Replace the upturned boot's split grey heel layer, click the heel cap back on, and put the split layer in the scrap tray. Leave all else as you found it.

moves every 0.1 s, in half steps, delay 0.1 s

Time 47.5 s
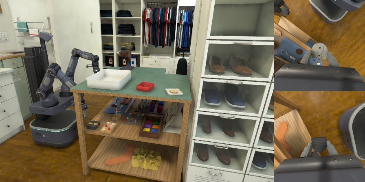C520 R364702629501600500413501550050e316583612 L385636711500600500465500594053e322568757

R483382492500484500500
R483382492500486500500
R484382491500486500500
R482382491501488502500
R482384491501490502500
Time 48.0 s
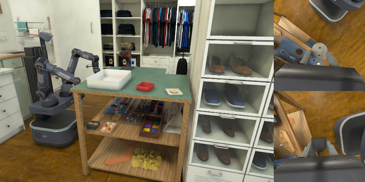C520 R360671626501600500407501537050e293572612 L385636711500600500465500594053e322569757

R482382491500492500500
R479386490500494500500
R479394490498496501500
R483418492
R488442493500498500500
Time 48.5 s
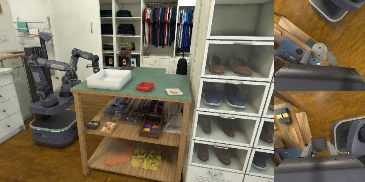C520 R355642624500600500405500530050e278568614 L385636711500600500465500594053e322569757

R493474497
hold
hold
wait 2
R499498498
R499496498 L498496501
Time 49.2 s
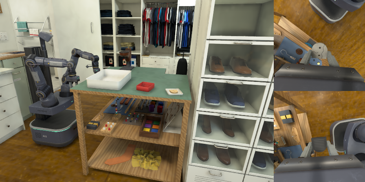C520 R353634623500600500404500529050e275568615 L385636711500600500465500594053e322569757

R500490500e502492499 L498490501e502492499
R498482501e502482499 L499482498e502482499
R498474501e502474499 L499474498e502474499
R498470501e502470499 L498470501e502470499
R498464501e502464499 L498462501e500464500
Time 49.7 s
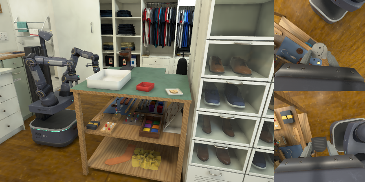C520 R353631623500600500404500529050e275565615 L385632711500600500465500594053e322565757

R498456501e503458501 L498456501e500458500
R498448501e501454502 L498450501e500454500
R498446501e500456500 L498446501e500456500
R497446499e502458499 L498446501e500458500
R499450498e502458499 L498450501e502458499
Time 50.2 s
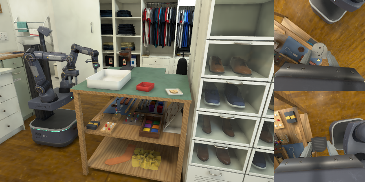C520 R353620623500600500404500529050e275554615 L385621711500600500465500594053e321555757

R500456500e503458501 L498458501e502458499
R498458501e503458501 L500458500e502458499
R498458501e503458501 L499458498e502458499
R498458501e503458501 L497458499e502458499
R498456501e503458501 L498456501e500458500
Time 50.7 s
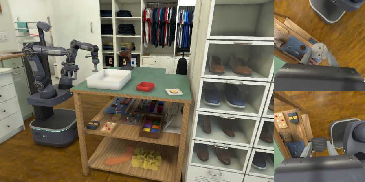C520 R353608623500600500404500529050e275543615 L385609711500600500465500594053e321544757

R498456501e502458499 L498456501e500458500
R498458501e502458499 L498458501e502458499
R500456500e503458501 L498456501e502458499
R498456501e503458501 L498456501e502458499
R498456501e502458499 L498456501e502458499
